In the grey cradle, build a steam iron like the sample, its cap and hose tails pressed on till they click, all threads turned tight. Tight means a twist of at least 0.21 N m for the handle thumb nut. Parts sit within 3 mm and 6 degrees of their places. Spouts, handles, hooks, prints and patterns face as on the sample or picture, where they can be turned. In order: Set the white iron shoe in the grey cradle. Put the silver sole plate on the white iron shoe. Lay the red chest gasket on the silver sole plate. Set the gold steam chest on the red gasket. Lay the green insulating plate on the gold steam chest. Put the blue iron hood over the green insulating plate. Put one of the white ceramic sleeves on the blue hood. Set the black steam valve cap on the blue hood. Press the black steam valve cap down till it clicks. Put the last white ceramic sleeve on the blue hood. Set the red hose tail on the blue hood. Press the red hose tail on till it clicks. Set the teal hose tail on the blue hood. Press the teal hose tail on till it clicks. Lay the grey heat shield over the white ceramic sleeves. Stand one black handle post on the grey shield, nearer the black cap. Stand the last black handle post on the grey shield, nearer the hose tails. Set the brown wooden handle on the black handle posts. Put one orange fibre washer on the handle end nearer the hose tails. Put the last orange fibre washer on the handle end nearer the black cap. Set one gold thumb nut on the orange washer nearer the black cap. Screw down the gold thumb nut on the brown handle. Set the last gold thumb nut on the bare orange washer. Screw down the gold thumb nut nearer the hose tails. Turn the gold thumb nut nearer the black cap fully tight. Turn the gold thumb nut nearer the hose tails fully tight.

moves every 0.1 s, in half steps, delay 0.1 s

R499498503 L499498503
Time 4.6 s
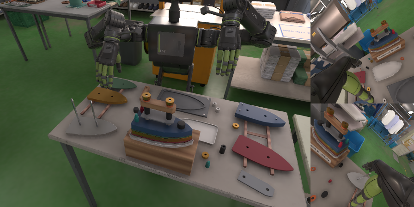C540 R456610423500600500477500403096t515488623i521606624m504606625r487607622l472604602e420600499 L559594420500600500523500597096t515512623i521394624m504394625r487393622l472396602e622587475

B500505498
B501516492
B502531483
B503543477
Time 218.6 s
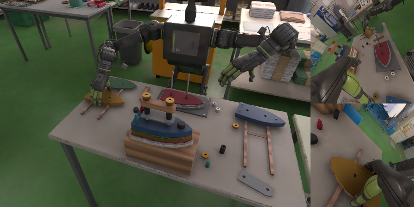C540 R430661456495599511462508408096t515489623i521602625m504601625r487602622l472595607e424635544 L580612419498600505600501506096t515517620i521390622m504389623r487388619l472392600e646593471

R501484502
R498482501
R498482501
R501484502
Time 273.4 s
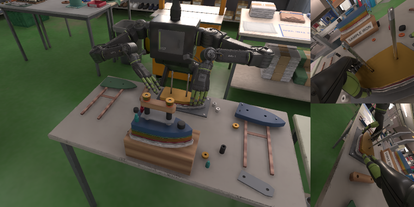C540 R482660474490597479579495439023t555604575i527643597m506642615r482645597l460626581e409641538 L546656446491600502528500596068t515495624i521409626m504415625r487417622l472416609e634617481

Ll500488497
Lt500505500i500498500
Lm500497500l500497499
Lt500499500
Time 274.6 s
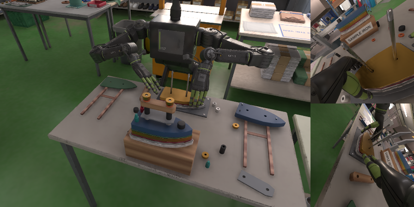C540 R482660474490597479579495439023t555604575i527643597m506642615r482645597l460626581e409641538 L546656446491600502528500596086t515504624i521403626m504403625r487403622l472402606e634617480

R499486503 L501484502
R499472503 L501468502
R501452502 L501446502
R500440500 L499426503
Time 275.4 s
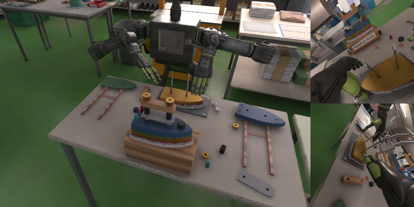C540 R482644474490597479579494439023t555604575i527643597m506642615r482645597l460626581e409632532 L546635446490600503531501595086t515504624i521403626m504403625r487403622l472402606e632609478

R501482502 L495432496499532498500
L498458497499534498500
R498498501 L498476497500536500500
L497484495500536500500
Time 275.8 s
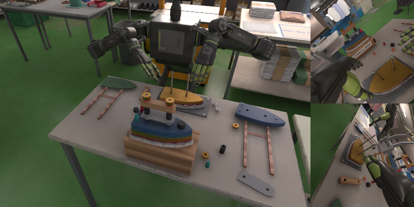C540 R482640474490597479579494439023t555604575i527643597m506642615r482645597l460626581e410630531 L545620445493600504551501586086t515504624i521403626m504403625r487403622l472402606e630605478

L499488494499536498500
L497486495497534499500
L497486495498534501500
L498488497500536500500
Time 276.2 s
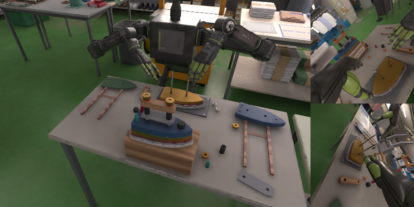C540 R482640474490597479579494439023t555604575i527643597m506642615r482645597l460626581e410630531 L545617444494600505572501569086t515504624i521403626m504403625r487403622l472402606e630606477

L498488497499536498500
L495488496499536498500
L497486495499534498500
L498486497497534499500
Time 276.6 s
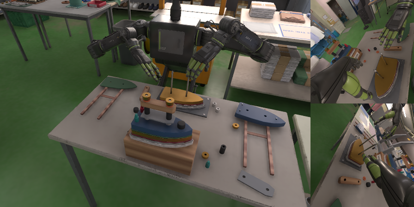C540 R482640474490597479579494439023t555604575i527643597m506642615r482645597l460626581e410630531 L545615442496600506588501548086t515504624i521403626m504403625r487403622l472402606e628607475

L498488497497536499500
L496488498500536500500e481492488
L496488498500530500500e481492488
L498488497499526498500
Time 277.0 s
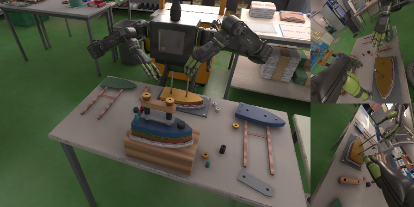C540 R482640474490597479579494439023t555604575i527643597m506642615r482645597l460626581e410630531 L544613441497600506597501523086t515504624i521403626m504403625r487403622l472402606e624606472

L499492498499520498500
L498496501500512500500
L499496503
hold
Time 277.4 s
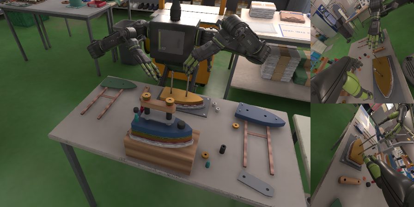C540 R482640474490597479579494439023t555604575i527643597m506642615r482645597l460626581e410630531 L544612440499600506600501508086t515504624i521403626m504403625r487403622l472402606e621606470

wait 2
Rt504498500i499499501
Rt524479509i498496504m500501499r500499501
Rt530446525i496492507m499497498r502496503l502500501
Rt509414538i495489508m498491497r504493505l505499501
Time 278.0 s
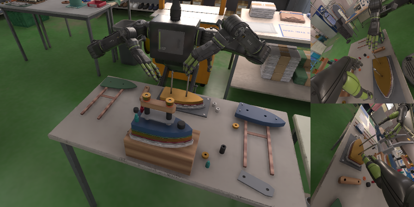C540 R482640474490597479579494439027t562600576i526642598m506641615r482644597l460626581e410630531 L544611440498600506600501508086t515504624i521403626m504403625r487403622l472402606e621606470

Rt465398531i496491506m498492493r504492504l508499502
Rt435413510m499495493r503491503l507500501
Rt446444493m500498495r502494502
Rt470473489m500499499
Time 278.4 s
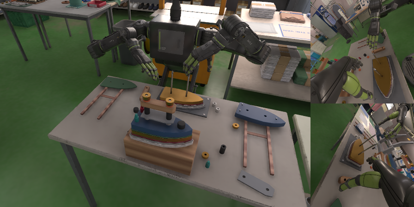C540 R482640474490597479579494439096t547490618i521631606m504632610r487634603l467626583e410630531 L544611440498600506600501508086t515504624i521403626m504403625r487403622l472402606e621606470

Rt489489493
Rt497496496r500499500l501501499
Rt497500498i500498501m500498501r500498502l501500501
R497500502500502500500t499508507i500488510m500487510r500487510l502489511
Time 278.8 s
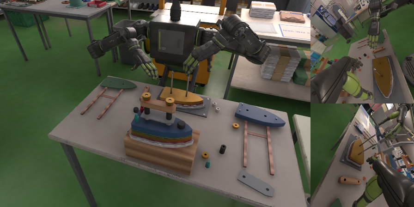C540 R482640474490597479579494439096t517464607i521630607m504631608r488631604l469624585e410630531 L544611440498600506600501508086t515504624i521403626m504403625r487403622l472402606e621606470

R491500505500508500500t499512509i500488510r500488510l502490510
R483502507502514499500t500511508i500489509m500488509r500488509l502492508
R477504511501520497500t500508505r500495504
R467508515501526497500t500501502i500499500m500499500r500497502
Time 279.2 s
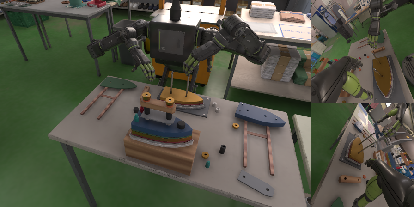C540 R481640475490597480576495435096t515474615i521618616m504618618r488619614l471614595e409630532 L544611440498600506600501508086t515504624i521403626m504403625r487403622l472402606e621606470

R462510518502532499500t500499499i500497501m500499500
R460510519502536499500t500497498i500498501
R460510519502536499500t500501500m500499501
R460512519502534499500t500503502i500502499m500501500
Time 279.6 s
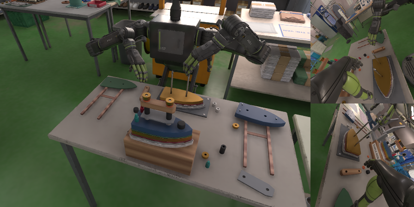C540 R473643478487598483559494419096t516475616i521615618m504616619r488616616l472613596e405630539 L544611440498600506600501508086t515504624i521403626m504403625r487403622l472402606e621606470

R462512518502534499500t500505502i500499500m500499500
R459510517502534499500t499500500i500500501m500500501
R459510517502534499500t500501500i500501500m499500500
R460510519502534499500t500506503i500498501m500498501
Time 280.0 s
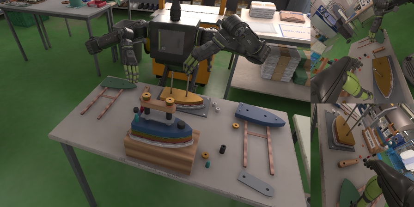C540 R464645482485598488536494407096t515479618i521615619m504615620r488616616l472613596e402630546 L544611440498600506600501508086t515504624i521403626m504403625r487403622l472402606e621606470

R460510519502536499500t501500500i500499500m500499500
R460510519502536499500t500499500m501500500
R460510519502534499500m500501500
R460510519501534497500
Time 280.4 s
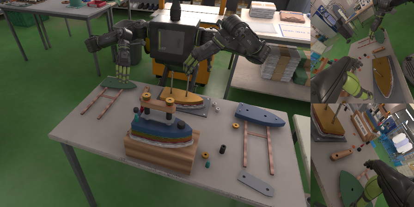C540 R455648486484598494510495401096t516480618i521614619m504615620r488616616l472613596e400630551 L544611440499600506600501508086t515504624i521403626m504403625r487403622l472402606e621606470

R462510518501534497500
R463510517502532499500
R467508515502528499500
R474506511500522500500
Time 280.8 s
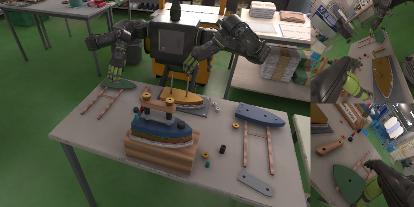C540 R447651489485599498485496401096t515479618i521614619m504615620r488616616l472613596e399630556 L544611440499600506600501508086t515504624i521403626m504403625r487403622l472402606e621606470

R483504507500514500500
hold
R498498504500504500500
R499498503
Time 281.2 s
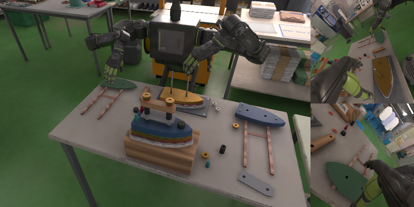C540 R442652491485599501473497404096t515479618i521614619m504615620r488616616l472613596e398630559 L544611440499600506600501508086t515504624i521403626m504403625r487403622l472402606e621606470

hold
hold
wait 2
R499514503t500502501m500499500r500498501l500498502e500498507
R499528503t500506502i500498500m500498500
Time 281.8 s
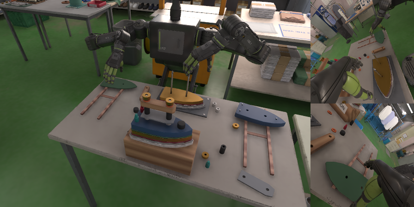C540 R442652491485599501472496404096t515479618i521614619m504615620r488616616l472613596e399630558 L544611440499600506600501508086t515504624i521403626m504403625r487403622l472402606e621606470

R499538503500498500500t500502501i500498501m500498501
R501540502t500504502
R501536502t500508503i500497502m500498501
R501528502t500513504i500495502m500497501
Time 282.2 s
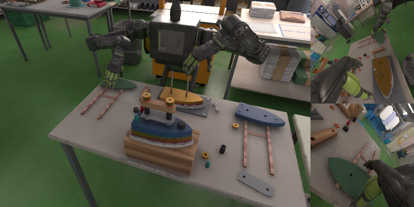C540 R442661491485599501473497404096t515483620i521613620m504613621r488614617l472611597e398632562 L544611440499600506600501508086t515504624i521403626m504403625r487403622l472402606e621606470

R499516503t500496498i500501500m500501500
R499506503m500501500
Rt500489496
Rt500495498
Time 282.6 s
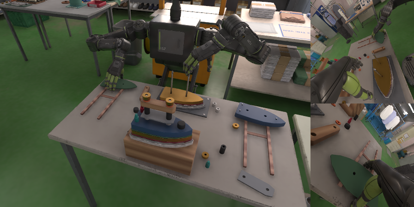C540 R442664491485599501473497404096t515483620i521612620m504613621r488614617l472611598e398633563 L544611440499600506600501508086t515504624i521403626m504403625r487403622l472402606e621606470

Rt500499500
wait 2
Rt500511505i500489505m500488504r500489504l500491506
Rt500512505
Rt500512504i500489504m500489503r500490503
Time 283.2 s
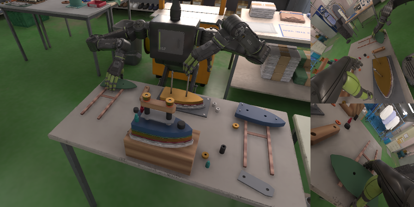C540 R442664491485599501473497404096t515484621i521608623m504607624r488608620l472607601e398633563 L544611440499600506600501508086t515504624i521403626m504403625r487403622l472402606e621606470

Rt501505502i500499501m500501501l500496502
R500502500t501509503i500497502m500500501r500496501l500497502
Rt501510503
Rm500498500
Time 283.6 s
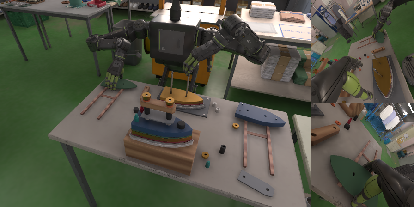C540 R442664491485599501473497404096t514488623i521603625m504603626r488602621l472600604e398633563 L544611440499600506600501508086t515504624i521403626m504403625r487403622l472402606e621606470

Rt501511503i500496501m500498500r500499500l500498501
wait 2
R501500502
R500498500
R500496500500500500500r500497501
R498492501
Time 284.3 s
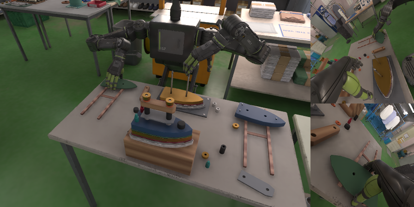C540 R442663491485599501473497404096t514490624i521603625m504603626r488603621l472598605e399633563 L544611440499600506600501508086t515504624i521403626m504403625r487403622l472402606e621606470

R499488503
R501484502
R501480502t499509502i500495502m500498500r500498500
R500476500
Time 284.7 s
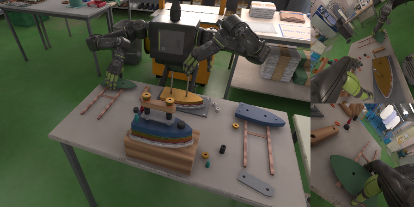C540 R442662491485599501473497404096t515490624i521603625m504603626r488602622l472598605e398633562 L544611440499600506600501508086t515504624i521403626m504403625r487403622l472402606e621606470

R501476502
R501478502
R501482502
R500488500t498508502r500497501
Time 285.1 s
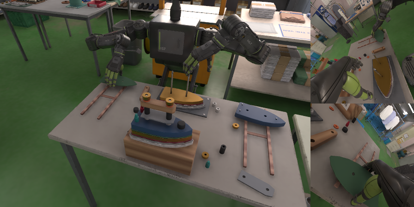C540 R442657491485599501473497404096t515491624i521603625m504603625r488602621l472598605e398631561 L544611440499600506600501508086t515504624i521403626m504403625r487403622l472402606e621606470

hold
hold
hold
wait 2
R501482502
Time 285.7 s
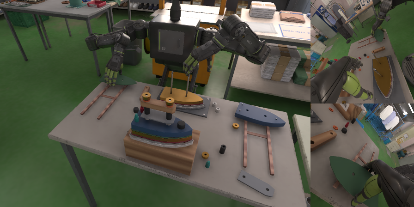C540 R442656491485599501473497404096t514490624i521603625m504602625r488602622l472598605e398631560 L544611440499600506600501508086t515504624i521403626m504403625r487403622l472402606e621606470

R499466503
R499446503
R501436502
R501444502e501472478
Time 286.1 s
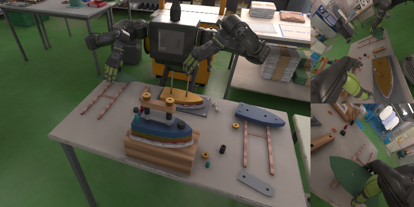C540 R442650491485599501473497404096t514490624i521603625m504602625r488602622l472598605e398628558 L544611440499600506600501508086t515504624i521403626m504403625r487403622l472402606e621606470

R501460502e498468489
R501478502
hold
hold
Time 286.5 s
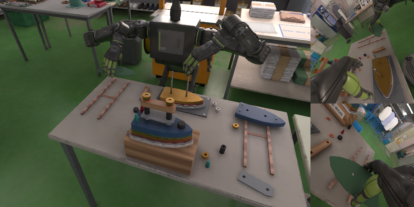C540 R442641491485599501473497404096t514490624i521603625m504602625r488602622l472598605e398623555 L544611440499600506600501508086t515504624i521403626m504403625r487403622l472402606e621606470

hold
Rt500509502r501498500 B501504500
B502514500
B504528500
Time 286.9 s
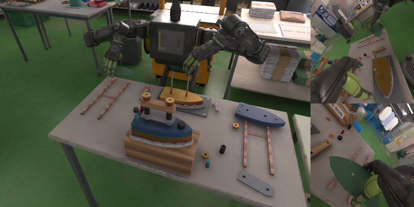C540 R443641491486599501473497404096t514490624i521603625m504602625r488602621l472598605e399623555 L544611440499600505600501508086t515504624i521403626m504403625r487403622l472402606e621606470

B506542500
B508552501
B508556501
B508555501
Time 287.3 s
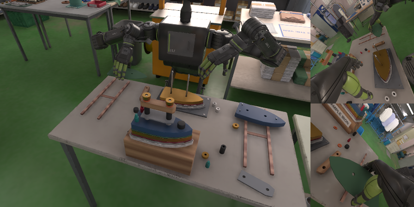C540 R461641482485599501473497404096t514490624i521603625m504602625r488602621l472598605e413623546 L562611431498600506600501508086t515504624i521403626m504403625r487403622l472402606e636606462

B508550500
L494496506497502499500 B506542500
B504529500
B502514500
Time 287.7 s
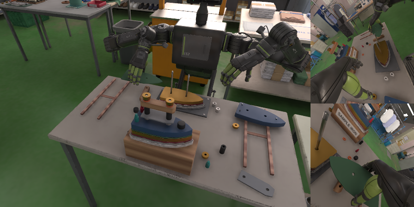C540 R479641472485599501473497404096t514490624i521603625m504602625r488602621l472598605e433623537 L581612421498600505600501507086t515504624i521403626m504403625r487403622l472402606e655606452

hold
hold
hold
Rt501508502i499495501r500497501
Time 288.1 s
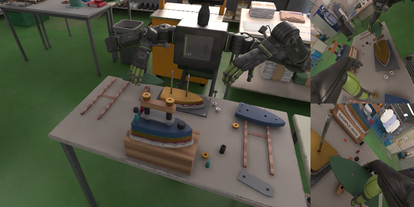C540 R479641472486599501473497404096t514490624i521603625m504602625r488602621l472598605e436623536 L581611421499600505600501507086t515504624i521403626m504403625r487403622l472402606e658606450

L508500498
hold
hold
hold
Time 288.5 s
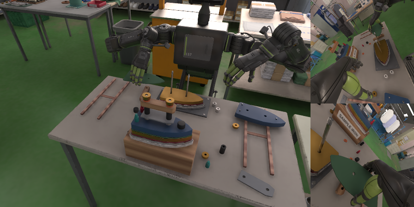C540 R480641471485599501473497404096t515490624i520602625m504602625r488602622l472598605e436623535 L582612420499600505600501507086t515504624i521403626m504403625r487403622l472402606e658606450

R499482503e499484498
R501462502t498508502r500498500e498462497
R503438501e498444492
R507420500e502426492
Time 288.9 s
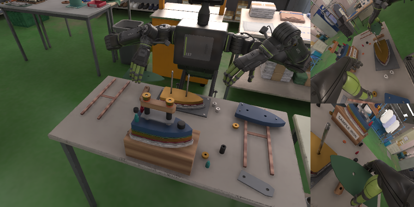C540 R480636471485599501473497404096t515490624i520602625m504602625r488602622l472598605e436619534 L582611420499600505600501507086t515504624i521403626m504403625r487403622l472402606e658606450

R512404497e507414484
R524396493e519406473
R545404485499502498500e529404462
R566420478e541402455
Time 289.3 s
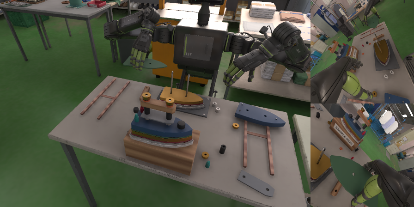C540 R484616470486599501473497404096t514490624i520602625m504602625r488602621l472598605e437602531 L582612420499600505600501507086t515504624i521403626m504403625r487403622l472402606e659606450

R586450468499504498500e552402451
R599476463499504498500e562404452
R603490463497504499500e571412451
R602492464496504498500e576434444
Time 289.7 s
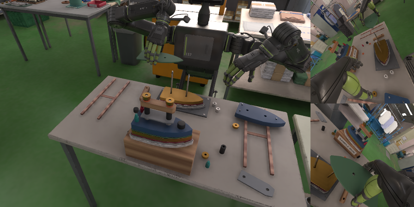C540 R504607462487599501471497404096t514490624i520602625m504602625r488602621l472598605e449581520 L582611420499600505600501507086t515504624i521403626m504403625r487403622l472402606e658606450

R601496462498504497500e580458435
R597506464498504497500e579474433
R574528473e560494444
R548548483499502498500e536508458
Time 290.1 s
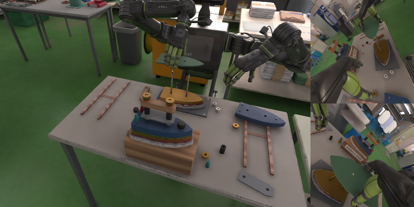C540 R525608454489599500468497405096t514490624i520602625m504602625r488602621l472598605e466570507 L582611420499600505600501507086t515504624i521403626m504403625r487403622l472402606e658606450

R522548494
R505534501
R499518503
R499506503
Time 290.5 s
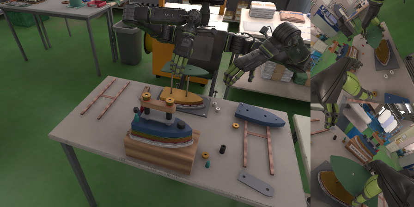C540 R530617452489599501467497406096t514490624i520602625m504602625r488602621l472598605e471572501 L582611420499600505600501507086t515504624i521403626m504403625r487403622l472402606e658606450

hold
hold
Rt500507502i501496501r500497501
hold
hold
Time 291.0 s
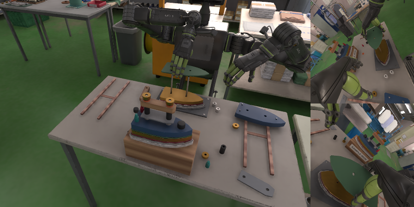C540 R530618452489599500467497406096t514490624i521602625m504602625r488602621l472598605e470572500 L582611420499600505600501507086t515504624i521403626m504403625r487403622l472402606e659606450

hold
R497506502501500502500
R495512503502500503500
R496514505502500503500
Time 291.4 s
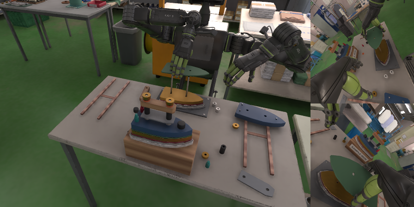C540 R530618452489599501467497406096t514489623i521602625m504602625r488602622l472598605e470572500 L582611420499600505600501507086t515504624i521403626m504403625r487403622l472402606e659606450

R498514504
R499512503
R499510503
hold
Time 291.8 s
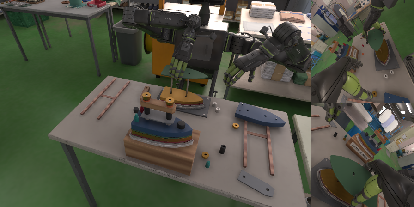C540 R529622452487599502467497406096t514489623i521602625m504602625r488602622l472598605e471574499 L582612420499600505600501507086t515504624i521403626m504403625r487403622l472402606e659606450

R499502503
hold
hold
hold
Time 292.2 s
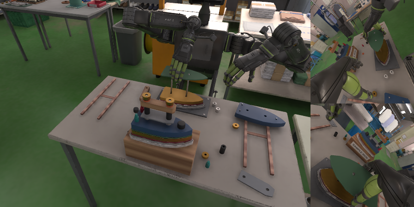C540 R529623452487599502467497406096t514490624i521602625m504602625r488602622l472598605e471574499 L582611420499600505600501507086t515504624i521403626m504403625r487403622l472402606e659606450

hold
hold
R499510503
R499526503
R499540503498500501500
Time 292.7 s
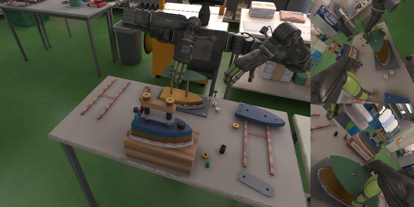C540 R530625452487599502467497406096t514490624i521602625m504602625r488602622l472598605e470575498 L582611420499600505600501507086t515504624i521403626m504403625r487403622l472402606e659606450

R498548504
R498550504
R498550501e500520488
R498546501i499497501m500498501r501498500e503516489
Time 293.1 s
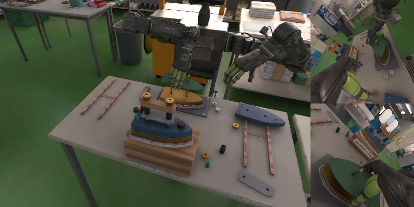C540 R529635452487599501467497406096t514490624i521602625m504602625r488602622l472598605e470579496 L582612420499600505600501507086t515504624i521403626m504403625r487403622l472402606e659606450

R499538503
R499532503
R499532503
R499530503
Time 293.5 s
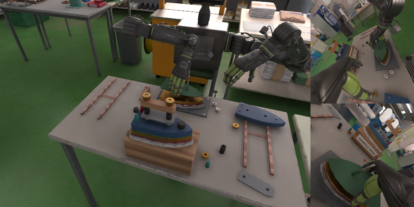C540 R529644452487599501467496406096t514490624i521602625m504602626r488602621l472598605e470583493 L582611420499600505600501507086t515504624i521403626m504403625r487403622l472402606e659606450

R498532504
R498532504
R498530504
R497524502
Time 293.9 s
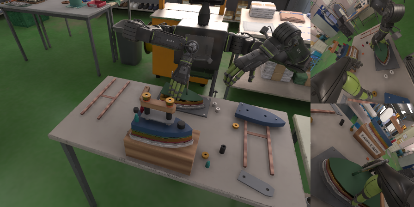C540 R530651452486599501467497406096t514490624i521602625m504602626r488602621l472598605e471587491 L582612420499600505600501507086t515504624i521403626m504403625r487403622l472402606e659606450

R497516502
R498508504
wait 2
Rt500504501i500498501m500498500
Rt500501500i501500500m500500501r500499500
